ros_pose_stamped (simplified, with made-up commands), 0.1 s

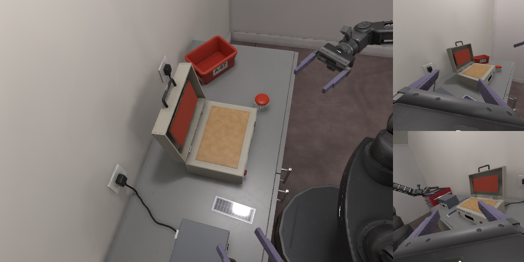R 369 -301 1083, 53 84 -12, 84 -54 -8, 110. L 463 281 1082, 71 -68 -16, -69 -63 -35, 110. Camera 454 381 1865, 26 -42 -87, -94 -33 -12
right_pose: {position: {x: 0.3690, y: -0.3012, z: 1.0829}, orientation: {x: -0.671, y: -0.335, z: -0.568, w: 0.340}}
right_gripper: {position: 0.1100}
left_pose: {position: {x: 0.4627, y: 0.2807, z: 1.0819}, orientation: {x: 0.645, y: -0.407, z: 0.633, w: 0.131}}
left_gripper: {position: 0.1100}

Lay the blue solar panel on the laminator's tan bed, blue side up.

right_pose: {position: {x: 0.3690, y: -0.3012, z: 1.0827}, orientation: {x: -0.670, y: -0.335, z: -0.568, w: 0.341}}
left_pose: {position: {x: 0.4656, y: 0.2790, z: 1.0818}, orientation: {x: 0.654, y: -0.401, z: 0.628, w: 0.129}}
left_gripper: {position: 0.0720}
